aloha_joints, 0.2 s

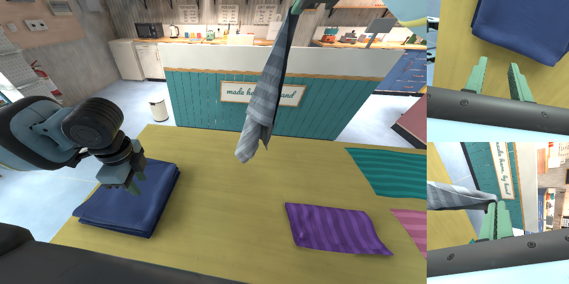R joints 127 18 -54 92 48 -106 144, 581 -97 1376, 85 0 -52, 52 0 85, 2. L joints 105 62 -75 135 94 -99 -7, 349 250 1011, 0 0 -100, 98 17 0, 34. Torso joints 448. Base. Head 9 43. Camera 171 12 1368, 72 11 -68, 15 -99 0
[1.831, 1.080, -1.309, 2.359, 1.642, -1.721, -0.119, 0.31, 2.214, 0.307, -0.945, 1.600, 0.837, -1.851, 2.520, 0.02, 0.448, 0.000, 0.000, 0.000, 0.149, 0.749]

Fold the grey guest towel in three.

[1.831, 1.080, -1.309, 2.359, 1.642, -1.721, -0.119, 0.31, 2.213, 0.307, -0.945, 1.600, 0.837, -1.851, 2.521, 0.00, 0.448, 0.000, 0.000, 0.000, 0.149, 0.749]
